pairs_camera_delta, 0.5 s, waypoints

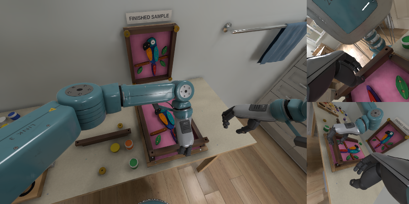R 294 94 464, 0 66 75, -76 -49 42, 27, tips 15 26 125, 24 67 126, 6 68 125. L 101 170 485, 2 66 75, -23 -72 65, 16, tips 14 -30 124, 23 -62 125, 6 -61 126. Base. Head 0 49. Camera 555, 0 -66 -75

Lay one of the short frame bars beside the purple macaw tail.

R: position x=+0 y=+0 z=+0 grip=+1 thumb thumb_x=+0 thumb_y=-1 thumb_z=+0 index index_x=+0 index_y=+0 index_z=+0 middle middle_x=+0 middle_y=+0 middle_z=+0 | L: position x=-1 y=+9 z=+9 rotation rx=+0.2 ry=-0.3 rz=-0.7 grip=-14 thumb thumb_x=+1 thumb_y=-8 thumb_z=-2 index index_x=-1 index_y=+4 index_z=-1 middle middle_x=+0 middle_y=+4 middle_z=-2 | base forward=+0 left=-1 turn_left=+0.0 | head pan=-0.9 tilt=+0.1
